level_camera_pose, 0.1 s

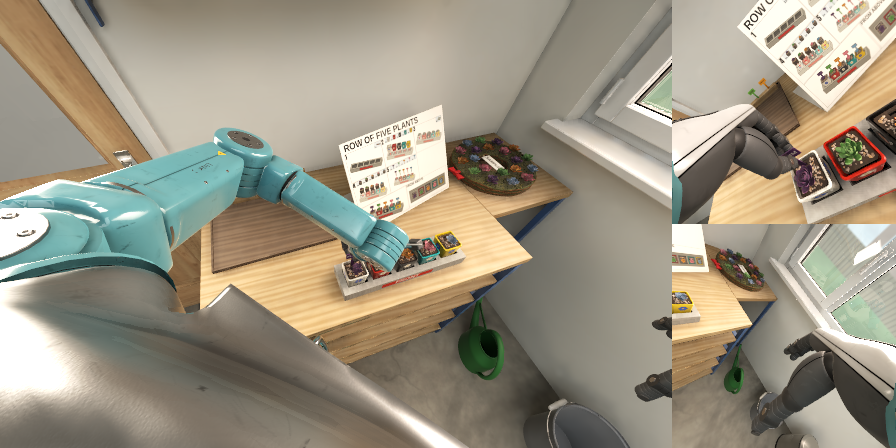R 429 362 61, 0 100 0, 77 0 64, 96, tips 15 -12 123, 21 106 124, 4 106 125. L 46 536 327, 0 100 1, 44 1 -90, 6, tips 14 -35 124, 19 -54 126, 4 -57 125. Base. Head 32 52. Camera 655, 0 78 62, 100 0 0
R607590265500600500577500564096t500500500i500500500m500500500 L511634332500600501544501410006t500500500i500500500m500500500 B500500500 E500500

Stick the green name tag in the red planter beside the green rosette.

L511634332500600501544501410020t501505500i502490500m500493500
